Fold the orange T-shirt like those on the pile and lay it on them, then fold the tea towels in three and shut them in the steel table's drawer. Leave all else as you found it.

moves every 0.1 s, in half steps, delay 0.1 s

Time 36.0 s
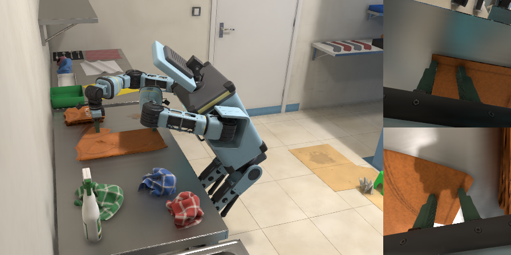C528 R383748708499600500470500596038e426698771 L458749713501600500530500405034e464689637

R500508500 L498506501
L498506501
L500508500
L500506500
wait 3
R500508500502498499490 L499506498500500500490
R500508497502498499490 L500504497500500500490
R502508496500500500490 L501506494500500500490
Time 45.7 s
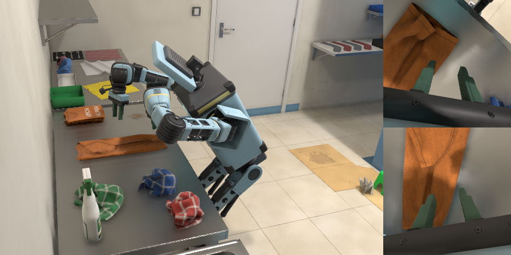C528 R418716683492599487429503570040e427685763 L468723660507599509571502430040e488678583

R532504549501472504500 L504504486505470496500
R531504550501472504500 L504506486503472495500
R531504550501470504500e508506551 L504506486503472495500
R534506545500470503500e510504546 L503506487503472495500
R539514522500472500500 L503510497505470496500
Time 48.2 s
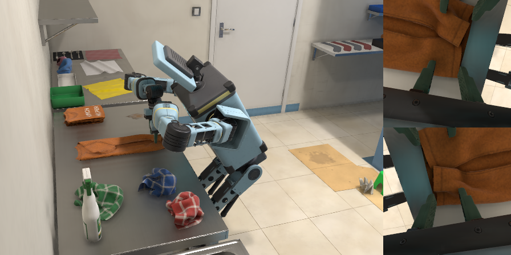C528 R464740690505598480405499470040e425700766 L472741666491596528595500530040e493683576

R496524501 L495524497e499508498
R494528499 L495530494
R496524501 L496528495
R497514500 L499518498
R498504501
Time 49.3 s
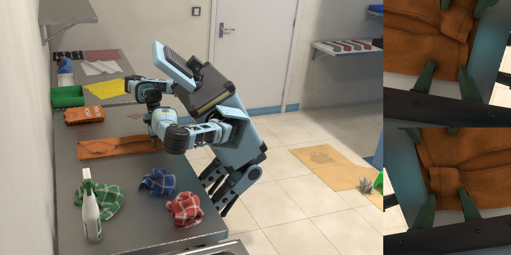C528 R463746690506598481405500470040e425704767 L470747665491596528595500530040e493686575

R500506500 L500506500
R500506500 L500506500
R500506500 L500506500
R500508500 L500506500
R500508500 L500508500
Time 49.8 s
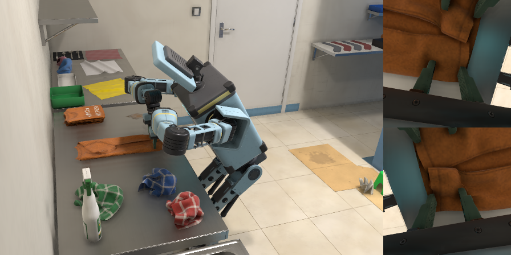C528 R463748690506598481405500470040e425705767 L470748665491596528595500530040e492687575

hold
L500506500499498498500
L500506500
hold
hold
R497506500500500500490 L499506498500500500490
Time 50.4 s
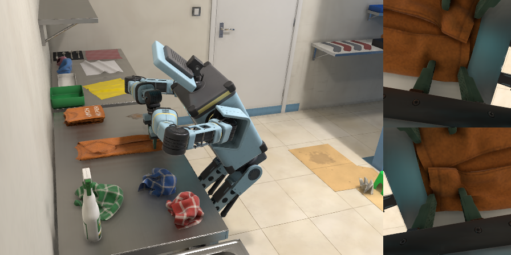C528 R463748690506598481405500470040e425705767 L470748665491596528595501531040e492687576

R496506498500500500490 L496506498500500500490
R493506498500500500490 L496506498500500497490
R493508498500500500491 L495506497500500497490
R493506498500500500490 L495506497499500498490
R493506498500500500492 L493506498
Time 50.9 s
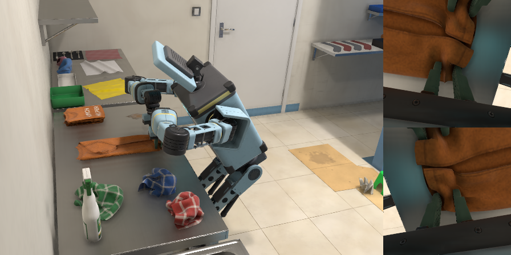C528 R462748689506598481405500470019e425705767 L469748665491596528595500531015e492687575

R493508498500500500491 L493506498500500500494
R493506498 L492506496
R493506498502500499495 L492506496
R490508498502500499495 L492506496
R493508498500500500500 L493506498
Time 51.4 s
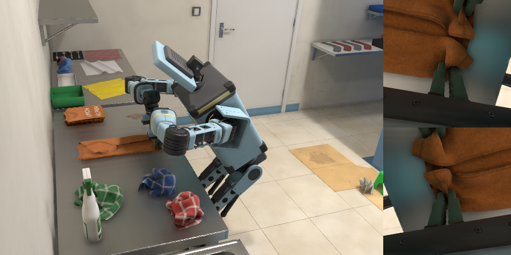C528 R460748689506598481405500470006e425706768 L468748664490596528595501531009e492687575

R496506498
R497506500
R497508500500500500490
L499508498
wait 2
R494488499 L496488498
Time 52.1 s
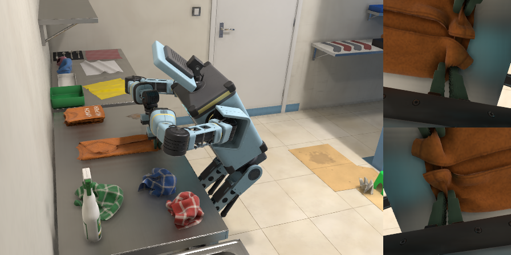C528 R460748689506598480405500470005e425706768 L467748664490596528595501530009e492688575

R490470498500500503500 L492470496
R490458498 L490458498498500501500
R492454496500498503500 L490454498
R486456496500498503500 L485456497500502503500
R478458492498500504500 L478458492500502503500
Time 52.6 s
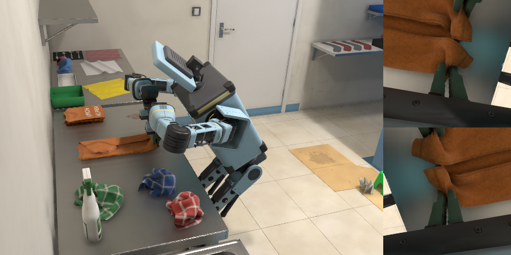C528 R457737688504598480405498469005e425700767 L464738663489596527595502530008e494683575

R475458492 L475458492498500504500e507476502
R474460493500500503500 L474460493e505476503
R470464491499500506500 L470464491498500504500
R464466488 L466466489
R461466488500500503500 L461466488500500503500
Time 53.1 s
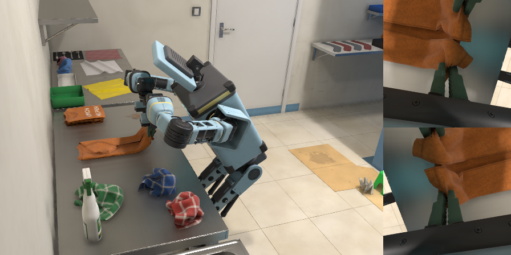C528 R450727686501598479405494470005e426694766 L457728661486596526595505530008e495678576

R460468486500500503500 L461466488500500503500
R457470486498500504500 L457470486498500504500
R455476486498500504500 L455476486498500504500
R452478485498500504500 L452478485498500504500
R449478485498500504500e502486490 L450478484
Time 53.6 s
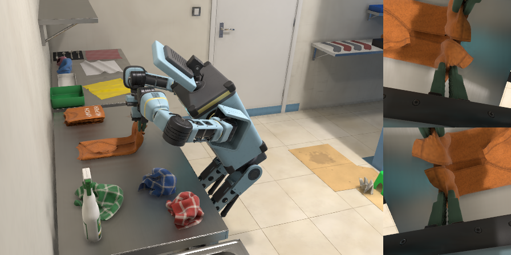C528 R438720682498598478405491470005e426691764 L446720657484595525595508530008e493677578

R448482483e502486490 L448482483500500503500e492492512
R448488483498500504500 L448486483498500504500
R446490482499500506500 L446488485498500504500
R449492485 L449492485498500504500
R468494490500500503500 L468496490
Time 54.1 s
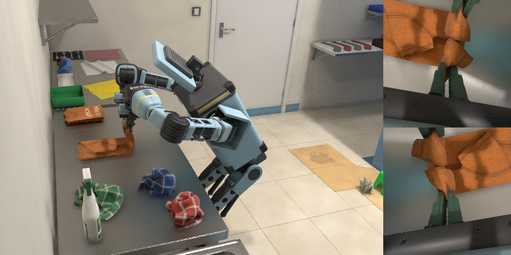C528 R424715678495597477406488469005e426689761 L431716653481595524595511529008e490676582

hold
hold
hold
hold
hold
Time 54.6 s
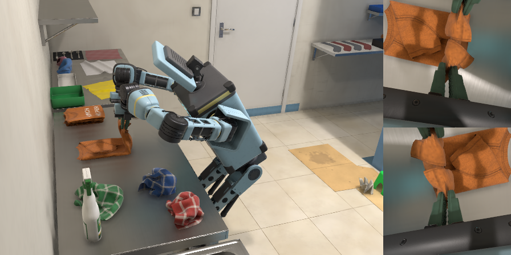C528 R421715677494597477406487470005e426689760 L429716652480595524595512529008e490676582

hold
R478502495498502501500 L478500492500498503500
R453502490 L455500483501498504500
R443504487497500503500 L444502479501500504500
R446504488498500504500 L445502480499500506500
R449508488499500506500 L449506482
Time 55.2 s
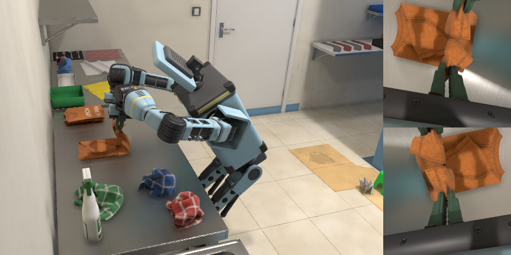C528 R412715675493597475406486471005e426690758 L420716649478594524594515530008e487678584

R450514487499500506500e500498484 L453512484498500504500
R449518485498500504500 L450518484498500504500
R452518485498500504500 L450518484499500506500
R456524487498500504500 L457522486
R459526487498500504500 L460526486498500504500
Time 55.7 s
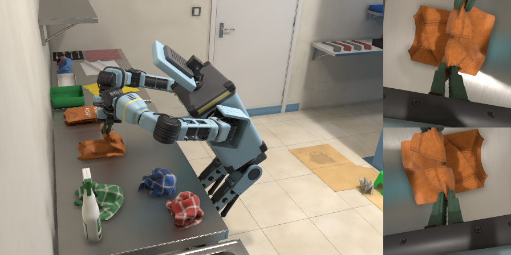C528 R398720671490596475406482470005e425692753 L406720644474594523594518530008e482682588

R463528489499500506500 L461530488
R463530489 L463530489498500504500
R467534491498500504500 L467532488
R472536492498500504500 L473536489498498504500
R474538493499502506500 L475538492499498506500
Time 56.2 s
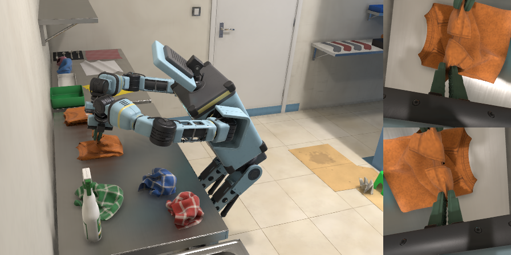C528 R388728668487595473407479471005e425697750 L397729641472593522593521530008e478687591

R476538493 L476538493
R482540497498500504500 L482538494498500504500e497512503
R487542497e498518504 L488542495498500504500
R492544499498500504500e499516508 L492542496
R493538498 L493540498500500503500
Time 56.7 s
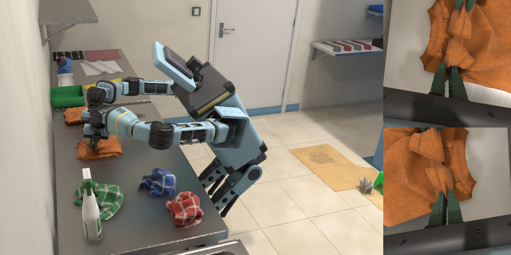C528 R383739667484595472407476471005e425702749 L392740640468592521592525530008e477692592

R496528498500500503500 L496526498
hold
hold
hold
R503494500501500502540 L501494502498500501540
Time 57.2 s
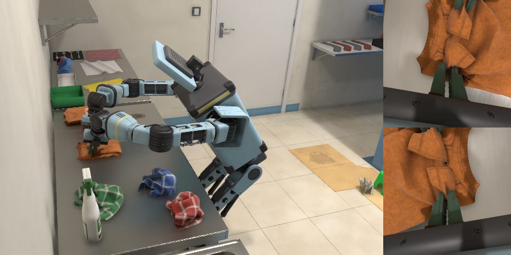C528 R383743666482594472408474471005e425703750 L391744639467592521592526530008e477693591

R506486501500500503540 L505486503498500504540
R510480500498500504540 L508480506497500505538
R512480498499500506527 L506480508497500505500
R509480498 L506482508498500504500
R509482498500500503500 L508484506498500504500
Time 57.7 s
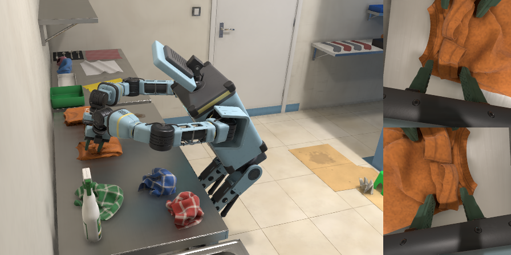C528 R385739666479594472409471472050e425701751 L393740641464591519591530529050e478691590

R516492500498498504500 L512494508498500504500
R523504502499498506500 L519506513498500504500
R524512504498500504500 L520512515500500503500
R518510500498500504500 L516510513500502503500
R493506495498500504500 L494506502498502504500
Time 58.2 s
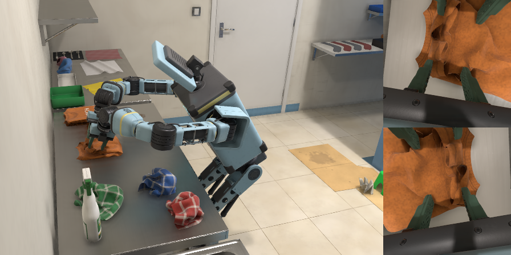C528 R390739666475592471410467471050e425702755 L397740644460590518590534529050e480690588

R470502488500500503500 L470502491498500504500
R457502486500500503500 L457502486
R457502486 L456500487500500503500
R457500486500500503500 L456500487
R457500486498500504500 L456500487498500504500
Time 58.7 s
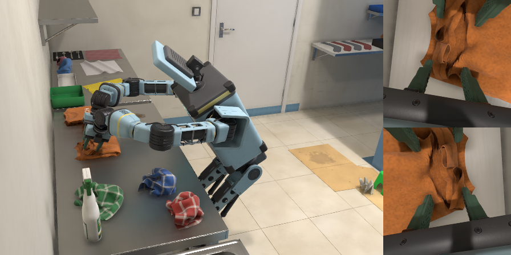C528 R380740663473591470411464472050e425702748 L387741641458589517589537528050e476692593

R455500486498500504500e504492473 L455502486498500504500
R455502486498500504500 L455502486499500506500
R455502486499500506500 L455502486499500506500
R460500486 L460496486
R492484496503502497500 L491482486497498497500
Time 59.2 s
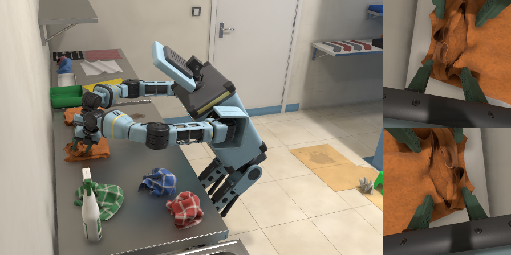C528 R369740660470590469412461472050e426702739 L376741637455588516588540527050e471695601

R527464511506502492500 L525466487498498491500
R545454517510502490500 L544454487500498487500
R546454519511502488500 L548454489500498487500
R545456517511502488500 L545456489500500487500
R545456517511502488500 L545456486499500486500
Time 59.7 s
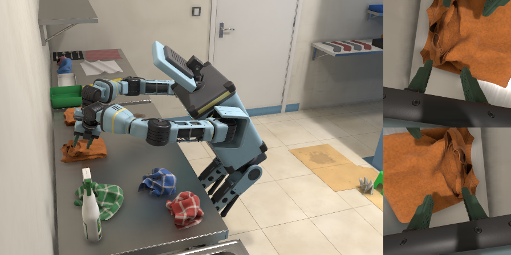C528 R377730663477594477409470471050e427695740 L384731634463592515590532528050e475688596

R547456516511502488500 L545456489499498486500
R547454516510502487500e506464498 L546456490500498484500e506484492
R547456516510502487500 L547454488500498484500e514470491
R541458515511502488500 L542460489500498487500e518464490
R526474510506500492500 L526472494499500493500e512476495
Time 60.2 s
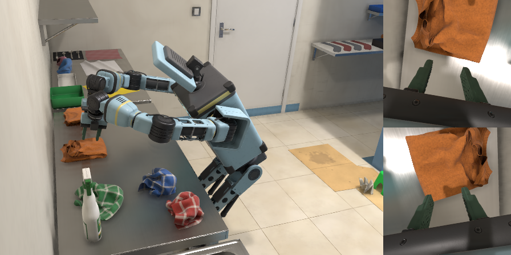C528 R390717667488598487406485470050e428686740 L397717630476596514593519530050e479680593

R510492502
hold
hold
R499504496499512498540 L509498492502500499500
R499508493497524497540 L518496488502500496500
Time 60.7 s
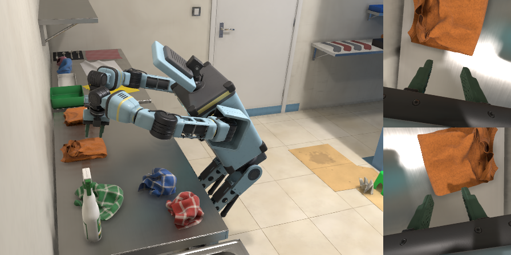C528 R391716668490599488405486471050e428686739 L398717630477596514594518529050e480679592

R500510490496530498540 L522496482502500496500
R500510490496530498532 L521498485502500496500
R501510492496528498500 L521496485502500496500
R500510490496528498500 L521496485502500496500
R500510490496528498500 L521496485501500494500
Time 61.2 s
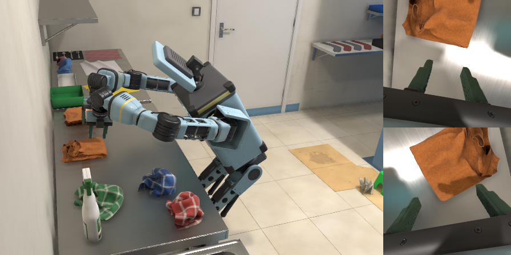C528 R391718665489598487401488498098e428688738 L404715626481597516594514530050e484679587

R500510490496530498500 L521496485
R499510493496530498500 L520496486502500496500
R499510493496528498500 L520496484502500496500
R500508490496528498500 L521496485501500494500
R500508490496528498500 L521496485
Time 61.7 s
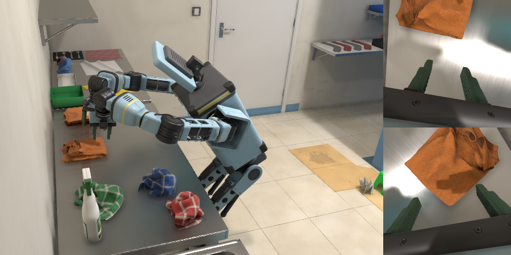C528 R391721663487598487404491526098e428689736 L410714622485597517595510530050e487679583

R500510490496528498500 L521496485502500496500
R499510493497528497500e502500493 L521498485502500496500
R499510493497528497500e503494495 L520498484502500496500
R500510490496528498500e502502496 L520498484502500496500
R500510490496530498500e502508493 L521496485501500494500
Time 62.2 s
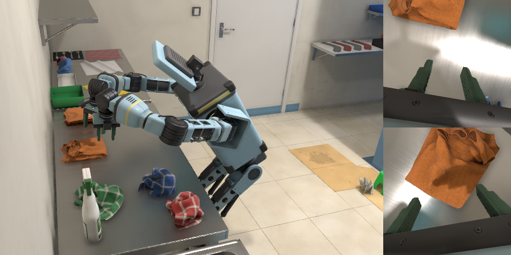C528 R391724660486598487414494551098e429690734 L415714618488598518595506530050e491679579

R501508492496530498500e501504492 L520494486501500494500
R499508493496528498500 L521496485502500496500
R498508491496528498500 L521496485502500496500
R500510490496528498500 L521496485502500496500
R500512490496528498500 L523496484502500496500
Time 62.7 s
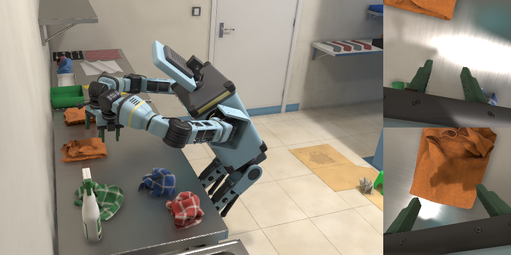C528 R391726658484598487431498573098e429691732 L421712614492598519595501530050e495679576

R491524492496530501500 L527498483
R482538491497530503500 L534500482
R478546492498530504500 L538500480
R478546492498530504500 L539500478
R480546491497530505500 L538500480
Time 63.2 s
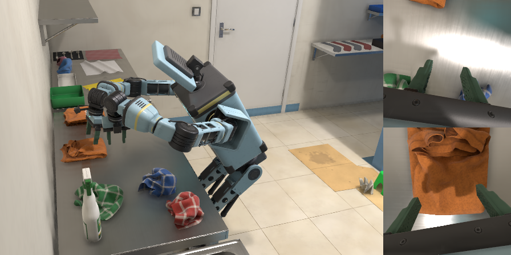C528 R387735656480597490454500589098e430696729 L430712609493598520595500530050e503681570

R481542492498528504500 L536500481
R488524495500518503500 L521500488
R496508498 L507500496
hold
hold
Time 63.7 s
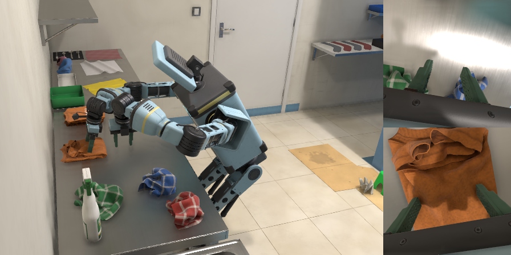C528 R384742654476597493470500595098e431699726 L436712605494598520595500530050e507681567

R500506500
R502512499498500501500e498500510
R503516500 Le501494502
R501514502
hold
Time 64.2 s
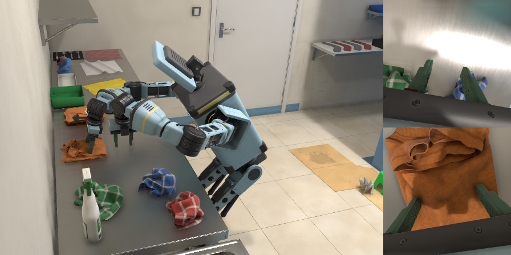C528 R384744654475597492470500595098e430700727 L436712606494598520595500530050e507681567

hold
hold
R500502500
hold
hold
R500504500
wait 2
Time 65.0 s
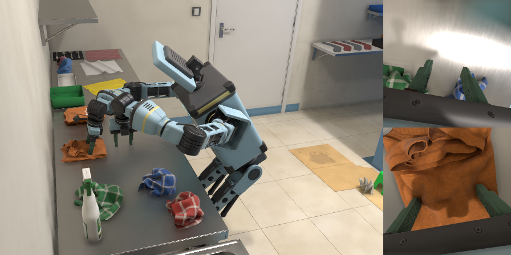C528 R384745654475597492470500595098e430700727 L436712606494598520595500530050e507681567

hold
hold
hold
R500504500
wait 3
R503502500
R511502504502500496500
R518504506504500492500
R525504508504500489500
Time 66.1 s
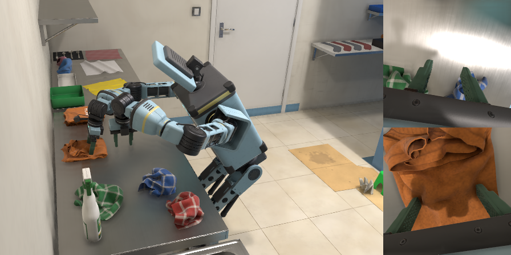C528 R386746655478597493470500595098e430700728 L436712606494598520595500530050e507681567

R529504507504500486500
R529504510504500486500
R530504509504500486500
R530504512504500486500
R532504510504500486500
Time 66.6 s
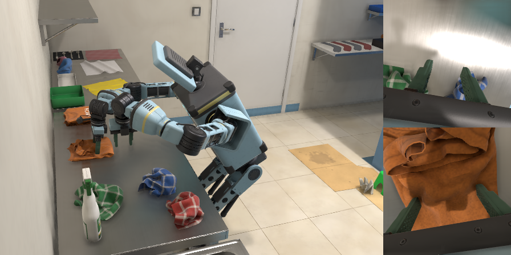C528 R394746657489599496470500595098e429701729 L436712606494598520595500530050e507681567

R529504510505500488500
R528504508505500488500
R524504507504500489500
R518504506502500490500
hold
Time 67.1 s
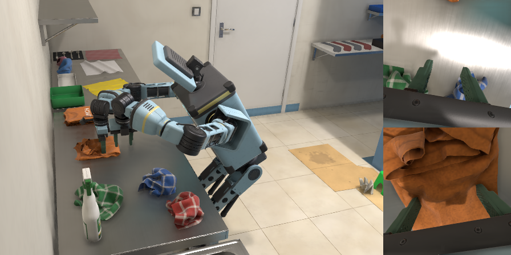C528 R400746659499600499470500595098e429702729 L436712606494598520595500530050e507681567

hold
hold
hold
R503504500502494499500
R508504504502482499500
R514504504500470500500
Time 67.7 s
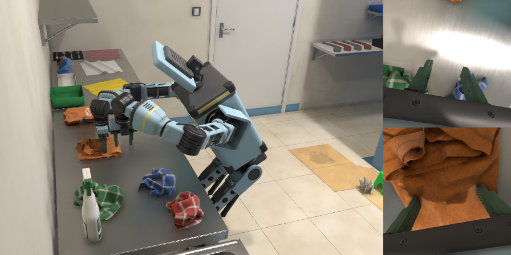C528 R401746660500600500464500593098e429702730 L436712606494598520595500530050e507681567

R514502504500466500500
R514504504502464499500
R514504504502464499500
R514502504500464500500
R515504506500466500500
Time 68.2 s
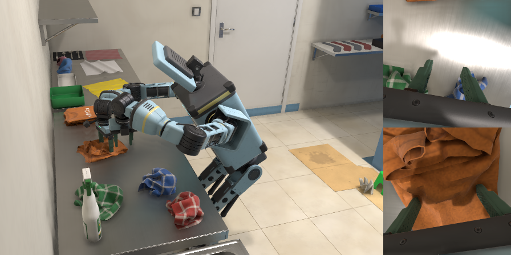C528 R405746661500600500436500577098e428703732 L436712606494598520595500530050e507681567

R515504506502464499500
R514504504502464499500
R514504504502464499500
R512504505500466500500
R514504507500466500500
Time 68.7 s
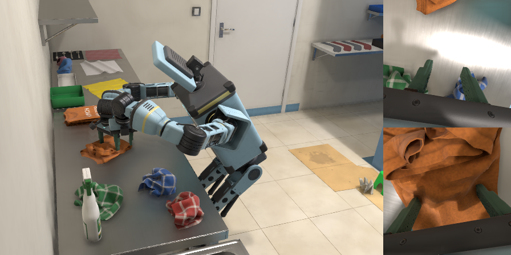C528 R409746662499600500415500552098e428704734 L436712606494598520595500530050e507681567

R515504506502464499500
R514504504502464499500
R514502504500466500500
R514502504500466500500
R512504505502464499500
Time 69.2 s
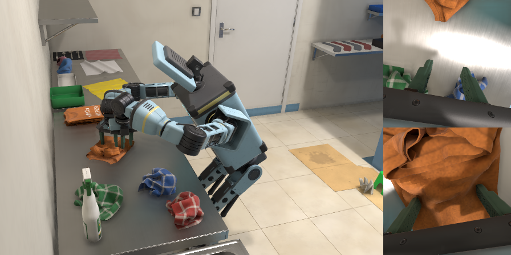C528 R412746663499600500403499523098e427704737 L436712606494598520595500530050e507681567

R512504505502464499500
R511502504500464500500
R511502504500464500500
R511504504500464500500
R513504503500464500500
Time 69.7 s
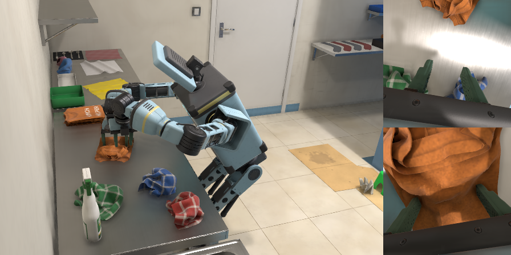C528 R415746664499600500401499490098e427705738 L436712606494598520595500530050e507681567

R513502503502466499500
R511504504502466499500
R511504504500464500500
R511502504500464500500
R511502504500464500500
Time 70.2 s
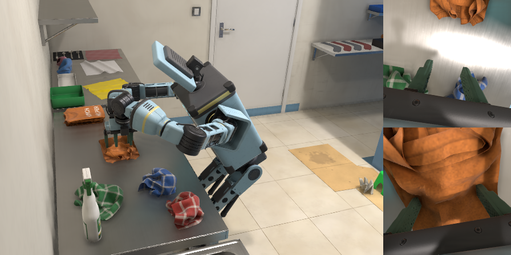C528 R418746665499600500409499458098e426705739 L436712606494598520595500530050e507681567

R511504504500464500500
R511504504500464497500
R511504504500466497500
R511504504500464500500
R511502504500464500500
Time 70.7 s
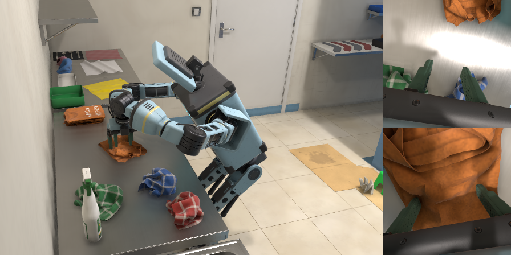C528 R421746666499600500427499431098e426706740 L436712606494598520595500530050e507681567

R508502504500464500500
R507504502500464500500
R507504502500464500500
R505504503502466499500
R504504502502466499500
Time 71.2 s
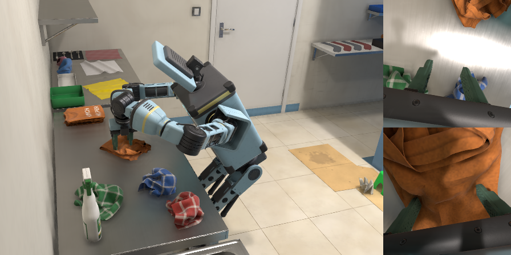C528 R423746666499600499453499412098e426707741 L436712606494598520595500530050e507681567

R504504502500464500500
R505504503500464500500
R505504503500464500500
R505502503500466500500
R504502502500466500500
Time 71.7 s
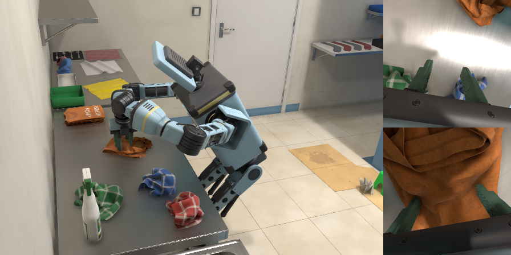C528 R425746667499600499484499401098e426707742 L436712606494598520595500530050e507681567

R504504502502464499500
R507504502502464499500
R507502502500464500500
R504502502500464500500
R504504502500464500500
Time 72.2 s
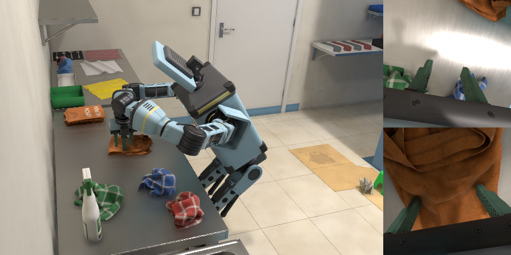C528 R426746667500600499517499401098e426707742 L436712606494598520595500530050e507681567

R504504502500470500500
R503504500500484500500
hold
hold
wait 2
R500476503502504499500e500464503 L499500498499500498494
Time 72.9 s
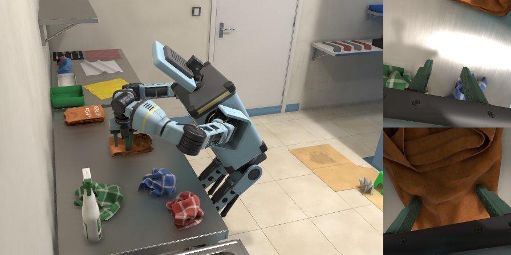C528 R427746667500600499530499405098e426707742 L436712606494598520595500530050e507681567

R498448504502508499500e500440503
R497434505500510500500e503428503
R497438505502512499460e504440499 L500500503
R492458506502520499460e504464505 L495504512
R486488509502530496460 L489514522502500499500
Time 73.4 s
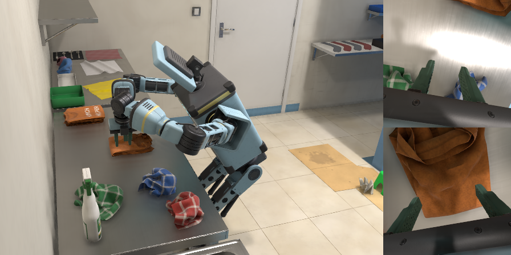C528 R426732669501600501518500402081e426693743 L436713606495598520595499530044e506681567

R482496510502534496463 L484512528503500497500
R483500511503534495500 L486518530
R483496511502534496500 L486514530503500497500
R482496510502536496500 L487514529
R484498508501536494500 L487514529503500497500
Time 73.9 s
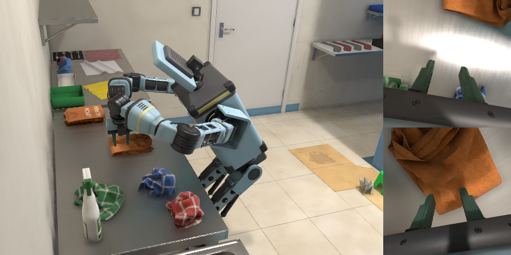C528 R421731672506600501485502401044e426693745 L432716614497597522595496530044e501681571

R485498510501534494500 L487514529
R485498510502534496500 L486514530503500497500
R482498510502534496500e499494508 L486514530
R482498510502534496500e500492513 L486514527503500497500
R485496510502534496500 L486514527
